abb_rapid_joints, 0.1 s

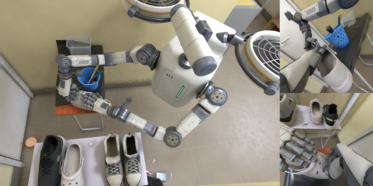R joints 5 50 28 89 66 -100 -16, 356 -421 77, -29 21 -93, 95 15 -26, 0, tips 18 39 105, 18 58 110, 7 44 67, -10 41 60, -22 40 54. L joints 49 -6 -83 78 -127 30 171, 321 -295 35, 8 -41 -91, -5 91 -41, 31, tips 55 -104 74, 27 -143 97, 4 -157 97, -18 -145 97, -40 -124 84. Torso joints 379. Camera 587 52 931, -48 -20 -85, -57 81 13
T_ROB_R: MoveAbsJ [5.0,49.5,28.1,89.3,65.7,-100.0,-15.8], vmax, fine, tool0;
T_ROB_R: g_MoveTo 0.0;
T_ROB_R: Set_thumb [17.5,39.1,104.7];
T_ROB_R: Set_index [18.0,58.2,110.2];
T_ROB_R: Set_middle [6.8,43.7,67.0];
T_ROB_R: Set_ring [-9.7,41.1,59.8];
T_ROB_R: Set_little [-21.8,40.1,54.1];
T_ROB_L: MoveAbsJ [49.0,-6.5,-83.0,78.0,-127.4,30.1,171.4], vmax, fine, tool0;
T_ROB_L: g_MoveTo 31.1;
T_ROB_L: Set_thumb [55.2,-104.0,74.5];
T_ROB_L: Set_index [26.7,-142.9,97.0];
T_ROB_L: Set_middle [3.9,-157.2,97.0];
T_ROB_L: Set_ring [-18.2,-144.7,96.9];
T_ROB_L: Set_little [-39.8,-123.8,84.5];
Set_torso [378.7];

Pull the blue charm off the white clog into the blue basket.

T_ROB_R: MoveAbsJ [5.6,50.0,28.1,88.9,65.8,-100.1,-15.9], vmax, fine, tool0;
T_ROB_R: Set_thumb [18.3,40.7,104.6];
T_ROB_R: Set_index [19.0,52.2,106.2];
T_ROB_R: Set_middle [6.7,44.3,67.6];
T_ROB_R: Set_ring [-9.8,41.0,59.8];
T_ROB_R: Set_little [-20.7,39.8,54.2];
T_ROB_L: MoveAbsJ [49.7,-8.0,-84.2,75.0,-127.3,34.3,172.3], vmax, fine, tool0;
T_ROB_L: g_MoveTo 15.8;
T_ROB_L: Set_thumb [55.1,-104.2,74.5];
T_ROB_L: Set_index [33.0,-140.0,99.7];
T_ROB_L: Set_middle [-2.0,-125.2,123.0];
T_ROB_L: Set_ring [-17.8,-145.0,97.8];
T_ROB_L: Set_little [-39.9,-124.8,83.6];
